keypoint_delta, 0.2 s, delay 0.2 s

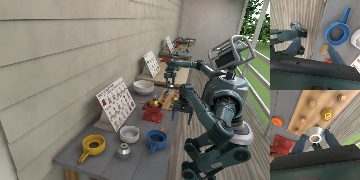R 359 601 1529, 9 98 -15, 88 -1 47, 61. L 299 576 886, 0 100 1, -95 -1 33, 85. Base. Camera 1497, 2 40 92, 100 -4 0

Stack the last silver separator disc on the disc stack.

R453469423500500507494500491 L500500500 B500500500
